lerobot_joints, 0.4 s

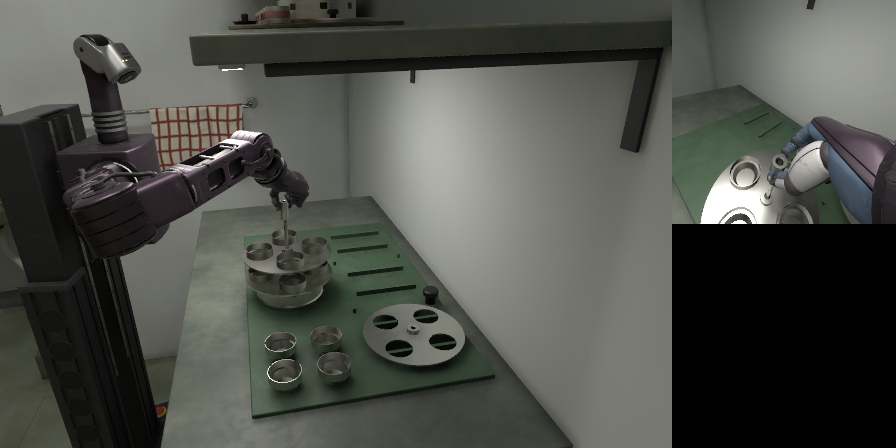R joints 113 64 -97 122 107 -52 39, 419 -96 1077, -21 40 -89, 88 48 0, 6, tips 14 24 104, 14 49 106, 6 37 53, -8 35 47, -18 35 43. Torso joints 623. Base. Camera 499 -1017 1424, 3 92 -39, 100 -4 -3
{"j1.pos": 112.9, "j2.pos": 64.0, "j3.pos": -96.5, "j4.pos": 122.5, "j5.pos": 106.6, "j6.pos": -51.9, "j7.pos": 38.9, "grip.pos": 7, "thumb_x.pos": 13.7, "thumb_y.pos": 24.5, "thumb_z.pos": 104.1, "index_x.pos": 13.8, "index_y.pos": 48.8, "index_z.pos": 105.7, "middle_x.pos": 5.7, "middle_y.pos": 37.4, "middle_z.pos": 53.1, "ring_x.pos": -8.4, "ring_y.pos": 35.3, "ring_z.pos": 47.1, "little_x.pos": -18.4, "little_y.pos": 34.8, "little_z.pos": 42.9, "t1.pos": 622.9, "forward.pos": 0.0, "left.pos": 0.0, "turn_left.pos": 0.0}

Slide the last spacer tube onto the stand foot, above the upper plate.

{"j1.pos": 112.0, "j2.pos": 64.2, "j3.pos": -96.9, "j4.pos": 123.0, "j5.pos": 105.4, "j6.pos": -51.0, "j7.pos": 39.2, "grip.pos": 0, "thumb_x.pos": 15.0, "thumb_y.pos": 35.7, "thumb_z.pos": 101.1, "index_x.pos": 15.3, "index_y.pos": 36.7, "index_z.pos": 101.2, "middle_x.pos": 5.7, "middle_y.pos": 37.0, "middle_z.pos": 53.3, "ring_x.pos": -8.5, "ring_y.pos": 35.4, "ring_z.pos": 46.8, "little_x.pos": -18.1, "little_y.pos": 34.8, "little_z.pos": 42.9, "t1.pos": 623.0, "forward.pos": -0.1, "left.pos": -0.1, "turn_left.pos": 0.0}
